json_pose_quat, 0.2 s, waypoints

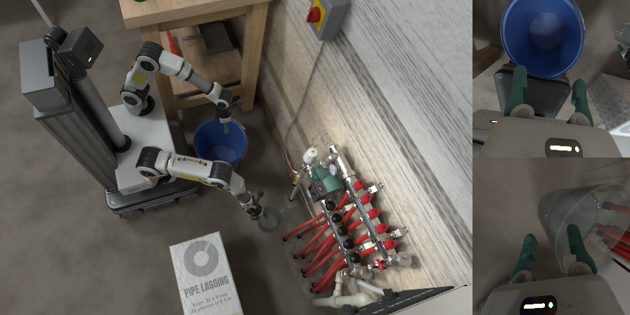R 476 -409 120, 32 -16 -93, 84 -41 36, 48. L 401 -28 461, 0 0 -100, 0 -100 0, 72. Camera 174 -757 1705, 17 40 -90, 95 -31 4
{"right": {"position": [0.476, -0.409, 0.120], "rotation": [0.154, 0.833, 0.523, 0.096], "gripper": 0.048}, "left": {"position": [0.401, -0.028, 0.461], "rotation": [0.001, -1.000, 0.000, 0.001], "gripper": 0.072}}

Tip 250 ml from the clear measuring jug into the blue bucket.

{"right": {"position": [0.476, -0.408, 0.116], "rotation": [0.155, 0.833, 0.523, 0.097]}}
